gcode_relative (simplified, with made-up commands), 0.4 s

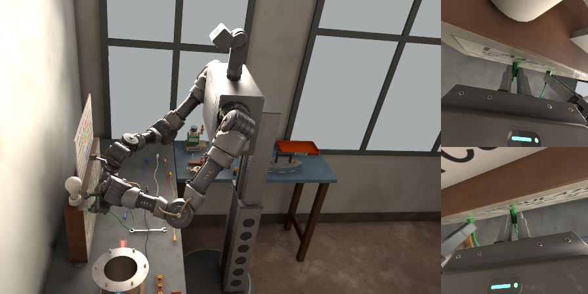R 597 84 210, 46 12 -88, 0 -99 -13, 12. L 598 199 209, 45 -36 -82, -1 -92 40, 12. Base. Camera 402 1463 1317, -20 -83 -52, -98 16 12

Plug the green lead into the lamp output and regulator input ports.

T1 G91 G1 X-15.1 Y0.4 Z-0.9 A0.0 B1.6 C0.2 S21.6
T2 G91 G1 X-14.7 Y0.4 Z0.1 A-0.2 B1.4 C-0.5 S26.6
M100 (base) 1.2 0.0 -0.1
